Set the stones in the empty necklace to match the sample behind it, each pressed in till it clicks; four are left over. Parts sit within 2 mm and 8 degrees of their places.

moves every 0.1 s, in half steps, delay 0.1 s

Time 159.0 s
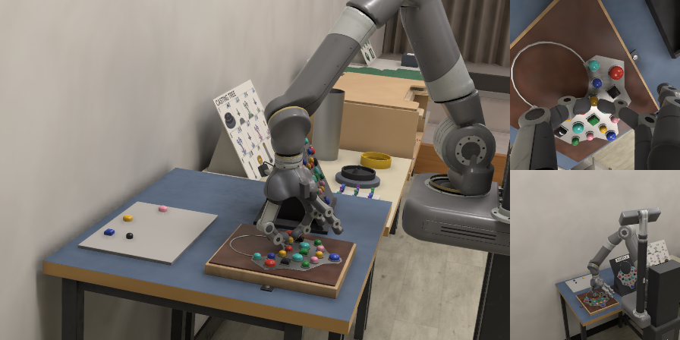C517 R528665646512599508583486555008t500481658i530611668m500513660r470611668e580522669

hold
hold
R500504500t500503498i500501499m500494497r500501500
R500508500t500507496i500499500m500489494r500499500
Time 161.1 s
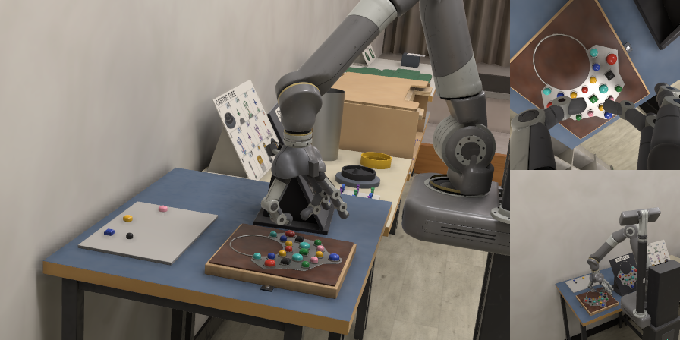C517 R531649641508599506583490555032t500471658i530611668m500527660r470611668e592517669

R519438459502500495500t500490507i500510492m500510507r500510492
R514454466503500496500i500506495
R510470477i500503497r500504497
R506480486501500497500i500502498
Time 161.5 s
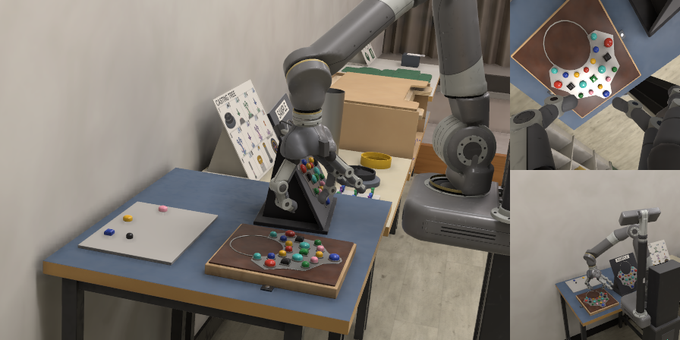C517 R535636633510599508583487555058t500458666i530623658m500540669r470624658e600515667

R503492494
R501498497
Rt500499500
hold
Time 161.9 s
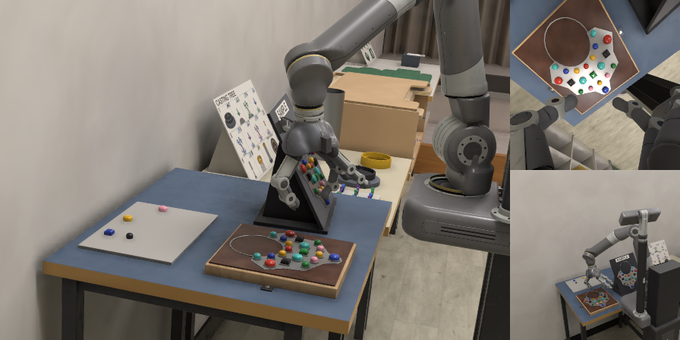C517 R535635631511599508583486555059t500458666i530624657m500540669r470625657e601515667

hold
hold
hold
hold
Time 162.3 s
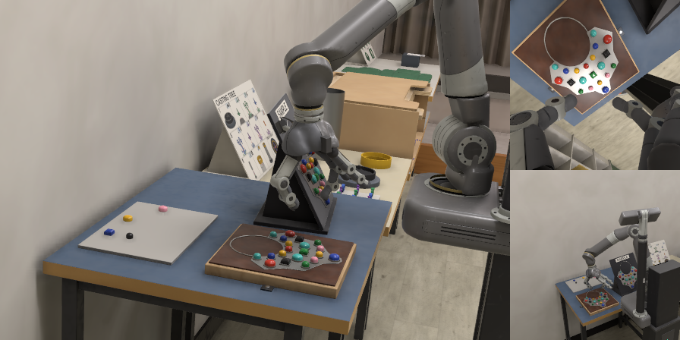C517 R535635631511599508583486555060t500457667i530624657m500540669r470625657e601515667

hold
hold
hold
hold
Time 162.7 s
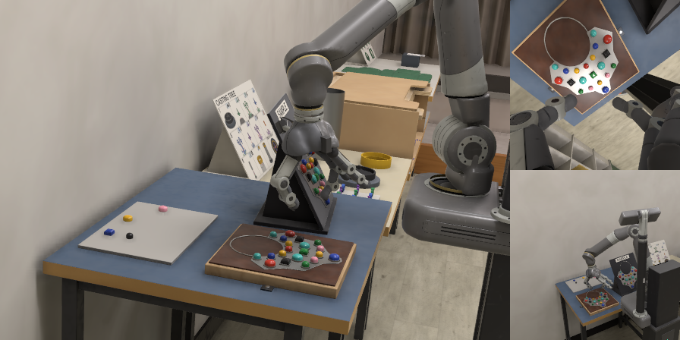C517 R535635631511599508583486555060t500457667i530624657m500540669r470625657e601515667

done
